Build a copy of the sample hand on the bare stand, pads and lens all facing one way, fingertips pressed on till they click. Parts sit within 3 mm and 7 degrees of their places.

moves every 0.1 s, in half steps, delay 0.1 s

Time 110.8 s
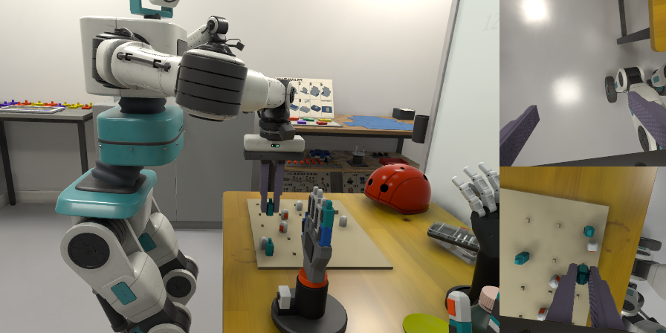C517 R518574435501600501400501490017e488504367 L470540585500600500507500400128e414504623

R518406425498502501500
R521412416
R521418410
R525424408
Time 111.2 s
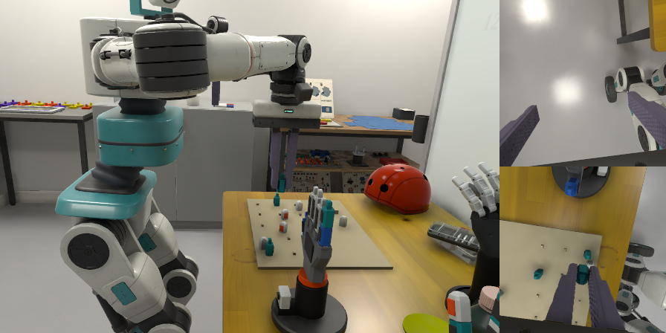C517 R523555416500600501400501491017e476499359 L470540585500600500507500400128e414504623

R525428405
R526434399
R526440396497502500500
R528450395e478488492
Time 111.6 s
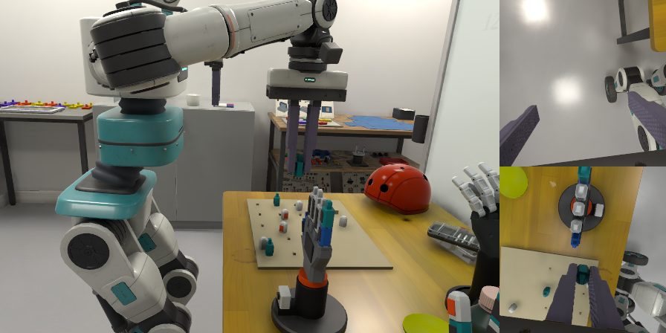C517 R528543397500600501400500492017e468497356 L470540585500600500507500400128e414504623

R528462395
R525488408499502498500
R518516428
R511530456
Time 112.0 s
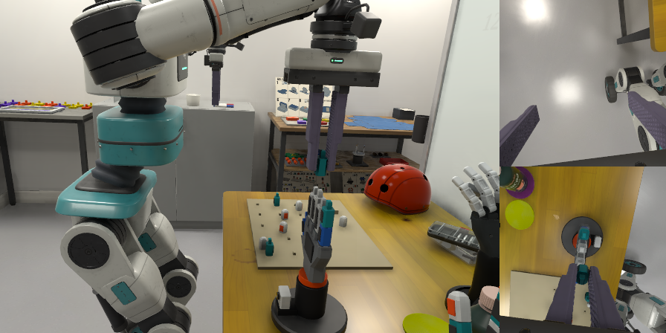C517 R533540377501600501400501493017e465496354 L470540585500600500507500400128e414504623

R507534482
R502526496
hold
hold
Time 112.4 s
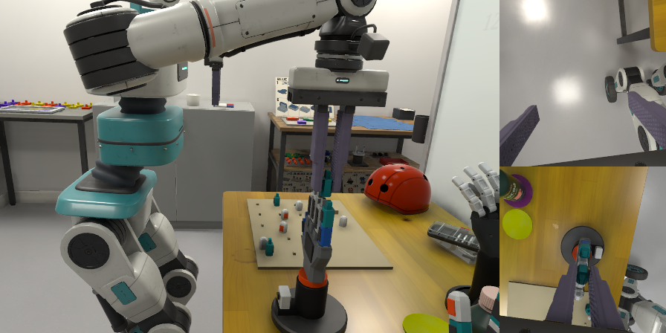C517 R533544375501600500400501493017e464498354 L470540585500600500507500400128e414504623

hold
R500502500
R500504500
R498506501498498501500
R500508503
